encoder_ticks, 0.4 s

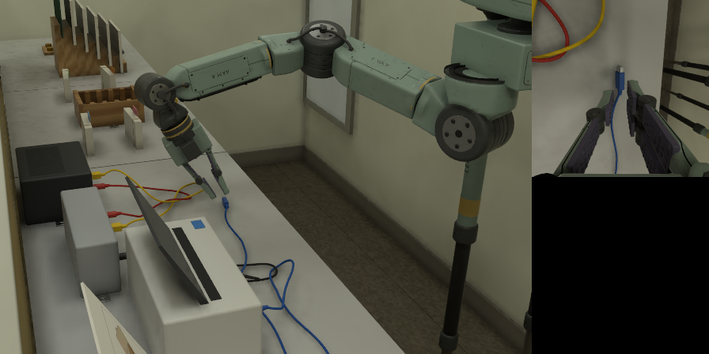R joints 65 106 -106 76 -64 107 102, 645 -283 53, -47 4 -88, -88 7 47, 17. Torso joints 566. Base. Camera 1025 1044 666, -32 -86 -39, -94 34 1
2787,3257,841,2912,1318,3263,3206,17,566,0,0,2048

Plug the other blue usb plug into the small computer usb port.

2797,3249,835,2933,1310,3247,3212,17,566,0,0,2048
